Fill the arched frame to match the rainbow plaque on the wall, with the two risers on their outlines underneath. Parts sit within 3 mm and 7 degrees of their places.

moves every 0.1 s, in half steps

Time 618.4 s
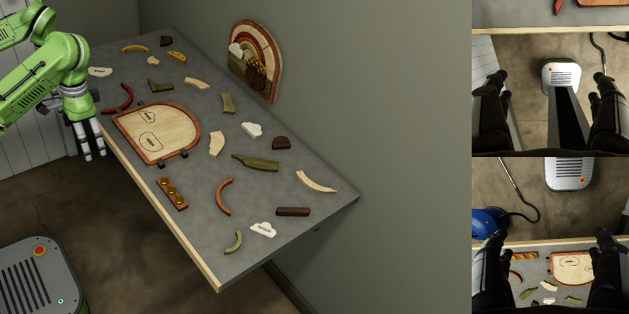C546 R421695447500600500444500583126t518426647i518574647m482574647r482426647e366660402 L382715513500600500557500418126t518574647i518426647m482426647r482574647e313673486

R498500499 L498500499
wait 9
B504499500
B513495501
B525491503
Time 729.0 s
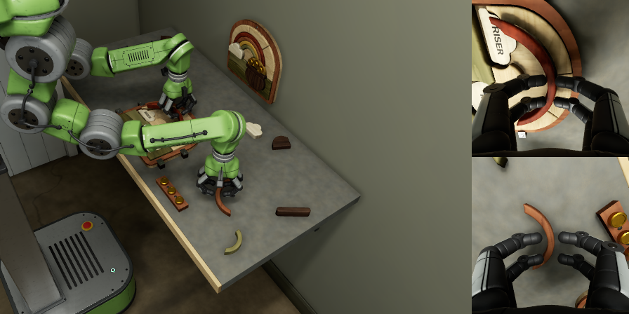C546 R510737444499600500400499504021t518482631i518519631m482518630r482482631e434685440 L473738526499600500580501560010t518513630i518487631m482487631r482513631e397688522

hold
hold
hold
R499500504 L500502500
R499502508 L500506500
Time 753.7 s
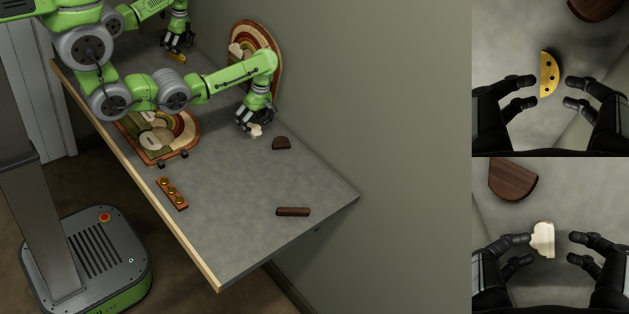C546 R538736517500600500419500441051t518467632i518533632m482533632r482467632e472677477 L466736622501600500554499584038t518527631i518473631m482473631r482527631e410682569

hold
hold
hold
hold
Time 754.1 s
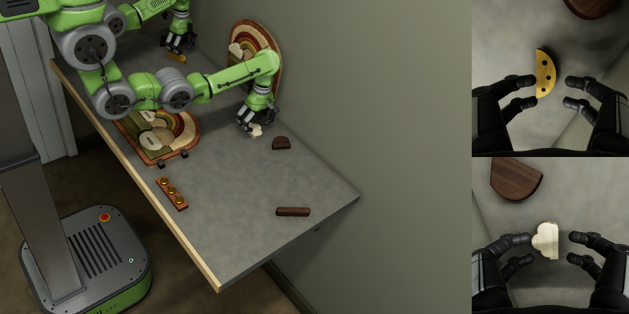C546 R539737518499600499419499441051t518467632i518533632m482533632r482467632e473677478 L468737623500600500554500584038t518527631i518473631m482473631r482527631e411681570

hold
R496496499501500498500
R501500504505498493500
R502504511508498488500
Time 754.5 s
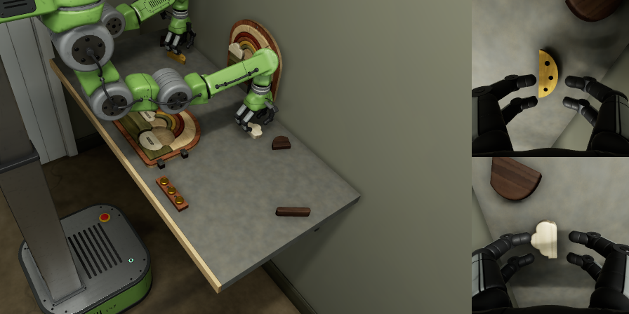C546 R539737518502600501419502441051t518467632i518533632m482533632r482467632e472678477 L467736622500600500554500584038t518527631i518473631m482473631r482527631e410681569

R502508513508498490500
R500512513
R500520506501498498500
R499524504500498500500
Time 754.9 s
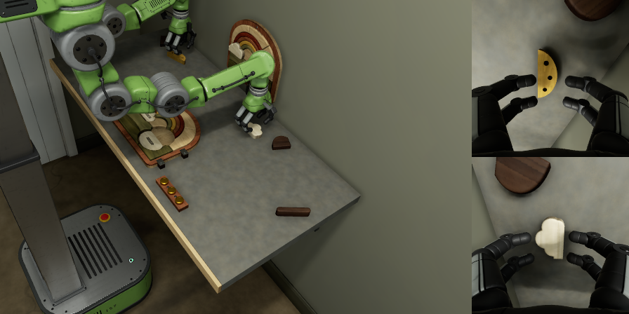C546 R539740521506600504420507440051t518467632i518533632m482533632r482467632e470680477 L467737622500600500554500584038t518527631i518473631m482473631r482527631e410681569

R498524499
R498520499
R498514499
R499508497
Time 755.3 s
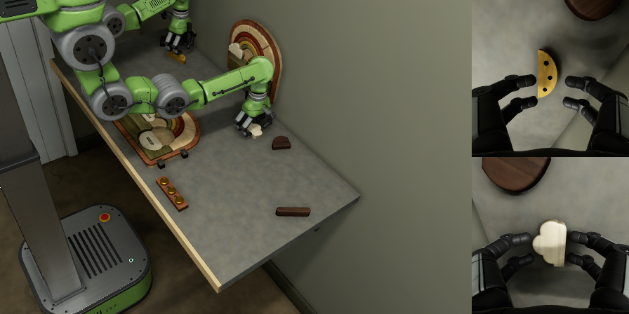C546 R539744521505600504421507440051t518467632i518533632m482533632r482467632e470682478 L467737622500600500554500584038t518527631i518473631m482473631r482527631e410681569

hold
hold
hold
R498498499t501506498i500495498m500495498r500505498
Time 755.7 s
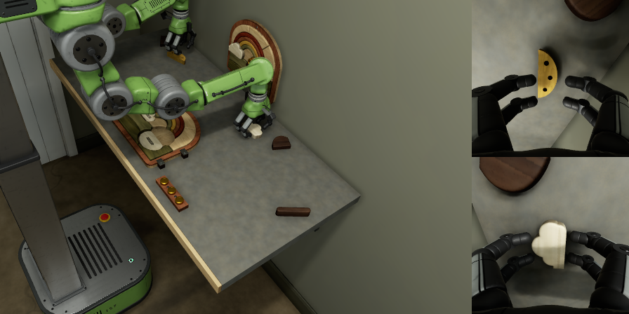C546 R539745521506600504421507440051t518467632i518533632m482533632r482467632e470682477 L467737622500600500554500584038t518527631i518473631m482473631r482527631e410681569

hold
Rm500496499
Rt500503500i500495500m500495500r500505500
Ri500495500m500499500r500505500
Rt500501500i500500501m500501500r500501500
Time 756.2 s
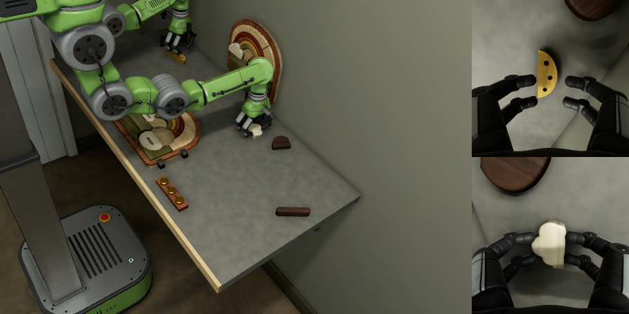C546 R539745521506600504421507440040t519472631i518528631m482528631r482472631e470682477 L467737622500600500554500584038t518527631i518473631m482473631r482527631e410681569

Rt500504498i500496498m500496498r500504498
Rt500507497i500492496m500491496r500508496
Ri500490495m500489496r500509496
Ri500490496m500490497
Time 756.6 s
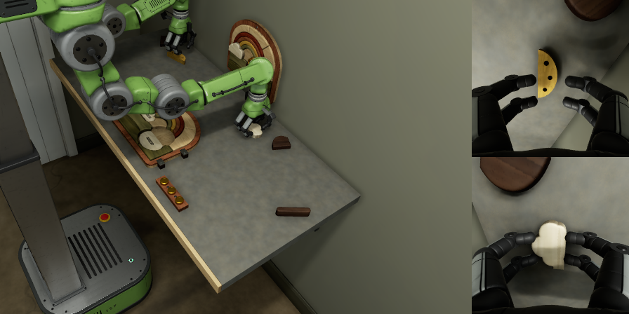C546 R539745521506600504421507440039t519473631i518527630m482527629r482473630e470682477 L467737622500600500554500584038t518527631i518473631m482473631r482527631e410681569

Ri500491497m500491498
Ri500492498
Rt499507497m500492498
hold
hold
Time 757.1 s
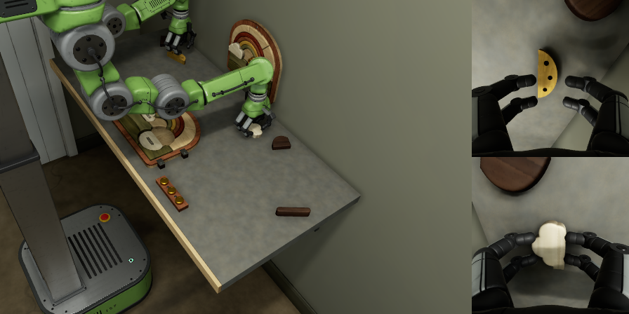C546 R539745521506600504421507440039t518473631i518527630m482528630r482472631e470682477 L467737622500600500554500584038t518527631i518473631m482473631r482527631e411681569

R498490499
R498482499m500490498r500511496
R499476497503500497500
R497474497504500495500t500508496i500491497m500490497
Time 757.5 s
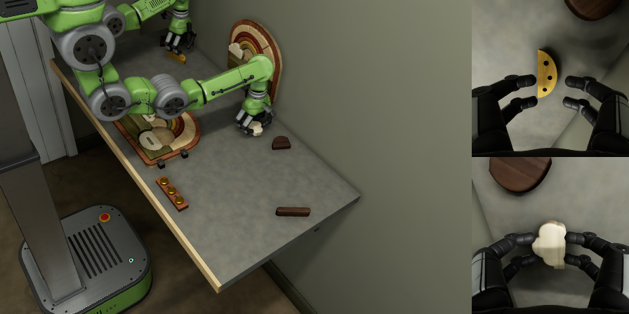C546 R539742521507600505421509440039t518473631i518527630m482528630r482472631e469682477 L467737622500600500554500584038t518527631i518473631m482473631r482527631e411681569

R487476500r500511495
R474478501m500489497
R451476502r500512495
R427472504
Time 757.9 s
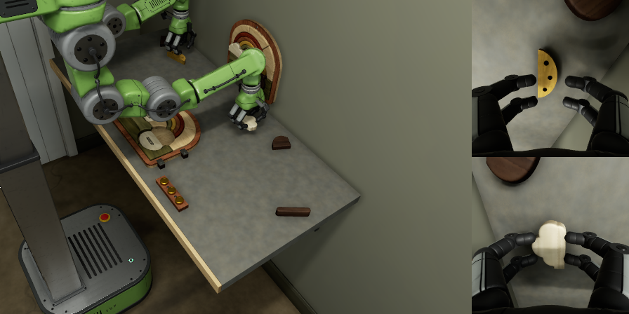C546 R532737522508599506421510440038t518473631i518527630m482528630r482472631e464683475 L467737622500600500554500584038t518527631i518473631m482473631r482527631e411681569

R401482505
R382494505
R373500506
R370500507
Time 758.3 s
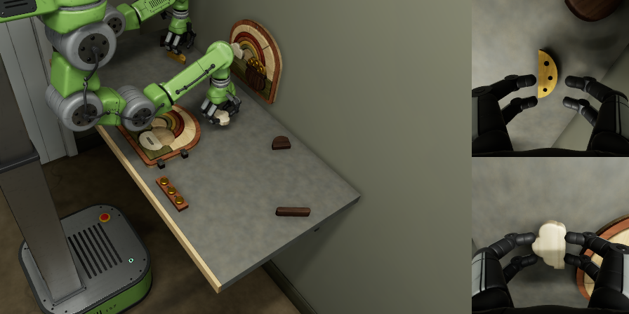C546 R507735523509599506421511440038t518473631i518527630m482528630r482472631e448687469 L467737622500600500554500584038t518527631i518473631m482473631r482527631e411681569

R373500506
R373502506
R373502506
R371500506
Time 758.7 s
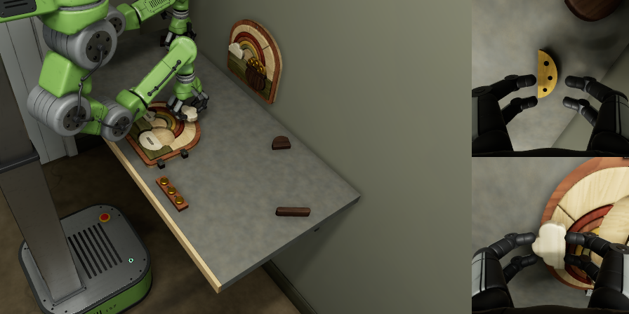C546 R480735525509599506421511440038t518473631i518527630m482528630r482472631e434690459 L467737622500600500554500584038t518527631i518473631m482473631r482527631e411681570

R373500506
R375502507
R388502505
R408502504
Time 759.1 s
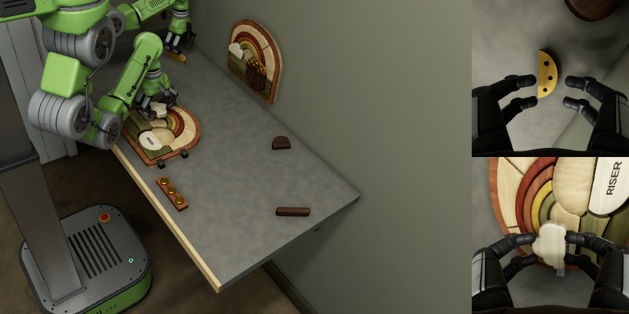C546 R455735526509599506421511440038t518473631i518527630m482528630r482472631e428691451 L467737622500600500554500584038t518527631i518473631m482473631r482527631e411681570

R434510502
R459516503
R480512502
hold
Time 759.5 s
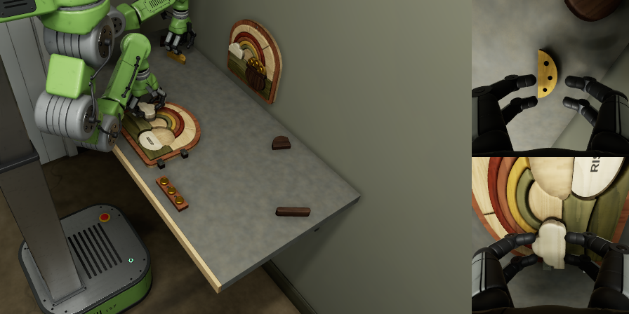C546 R448737527508600506421510440038t518473631i518527630m482528630r482472631e428692450 L467737622500600500554500584038t518527631i518473631m482473631r482527631e411681570

hold
Ri499491498r499512494
hold
hold
hold
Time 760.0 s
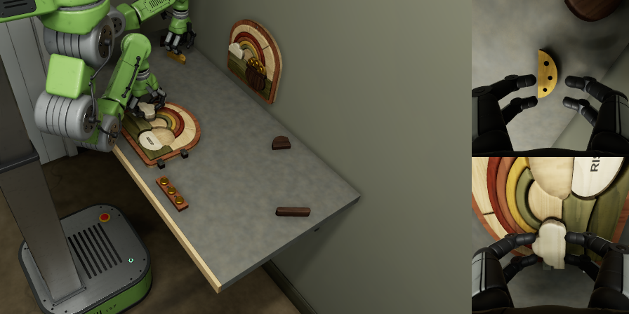C546 R448737527508600506421510440039t518473631i518527630m482528630r482472631e428692450 L467737622500600500554500584038t518527631i518473631m482473631r482527631e411681570

R501500496
hold
R499498497
hold
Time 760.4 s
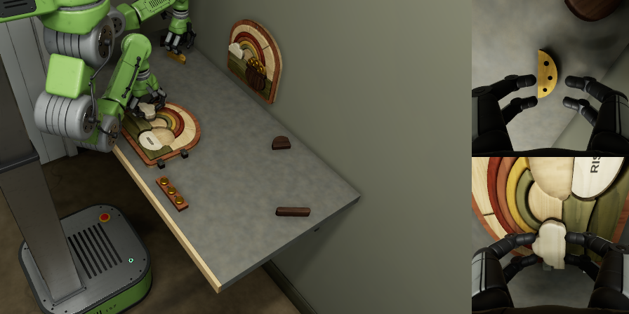C546 R448737527508600506421510440039t518473631i518527630m482528630r482472631e428692449 L467737622500600500554500584038t518527631i518473631m482473631r482527631e411681570

hold
L497498497505502498500
R498502499500504500500 L493500495512504491500
R498504499500506500500 L491504497514504490500
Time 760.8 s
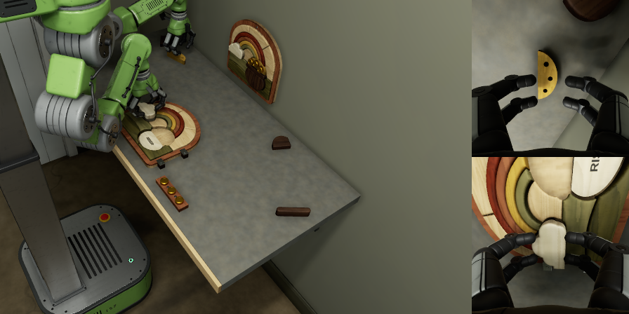C546 R448738527508600505420509441039t518473631i518527630m482528630r482472631e428692450 L466737622504600505555493583038t518527631i518473631m482473631r482527631e408684567

R499504497 L491506497513504492500
R499504497 L492508497511504493500
R501504498 L494508498
L496508499503502499500
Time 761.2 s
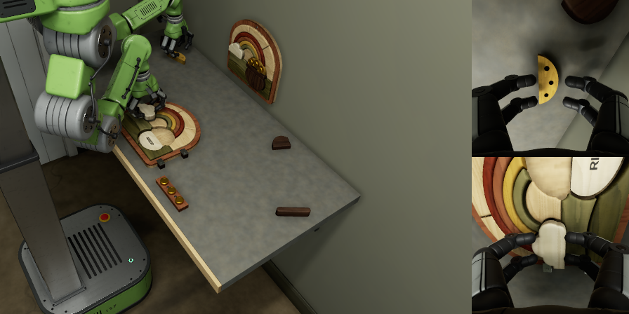C546 R448739527508600505419510442039t518473631i518527630m482528630r482472631e428693450 L465739622508599511557486581038t518527631i518473631m482473631r482527631e404688563

R500502500 L499512497
R498502499 L499512497
Ri499491498m499489497r499512494 L499510497
R499500497 L498508499
